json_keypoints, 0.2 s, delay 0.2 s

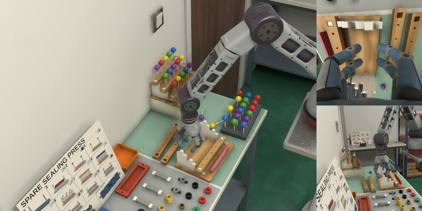R 693 355 78, 0 -1 -100, 100 -3 0, 31, tips 19 -23 146, 18 23 146, -18 23 146, -18 -23 146. Base. Camera 158 1352 1350, 41 -61 -68, -86 -51 -7
{"arm": {"points": [692.7, 356.3, 197.7, 667.5, 355.5, 77.7, 718.2, 353.9, 77.8], "thumb": [18.6, -23.3, 146.1], "index": [18.4, 23.4, 146.4], "middle": [-18.4, 23.5, 146.1], "ring": [-18.4, -23.4, 146.0]}, "base": [0.0, 0.0, 0.000]}

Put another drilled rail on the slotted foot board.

{"arm": {"points": [765.9, 358.0, 182.3, 741.0, 357.9, 62.2, 792.2, 358.0, 62.5], "thumb": [18.6, -23.0, 146.1], "index": [18.4, 23.6, 146.3], "middle": [-18.4, 23.2, 146.1], "ring": [-18.4, -23.7, 146.0]}}
